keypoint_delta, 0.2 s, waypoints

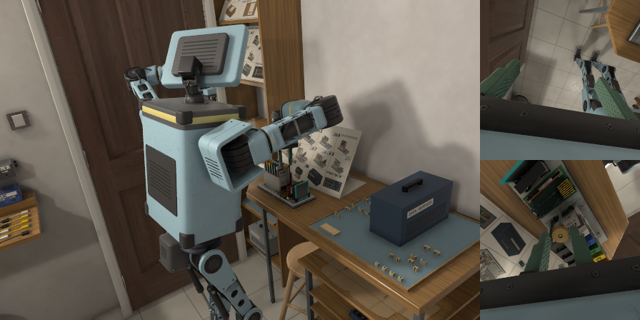R 128 632 1423, 0 100 0, -99 0 -13, 30. L -208 442 1721, 0 100 0, 60 0 -80, 110. Base. Camera 791, -4 39 92, 99 12 0

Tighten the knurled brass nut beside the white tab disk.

R500501500491500521508500478 L500500500 B500500500
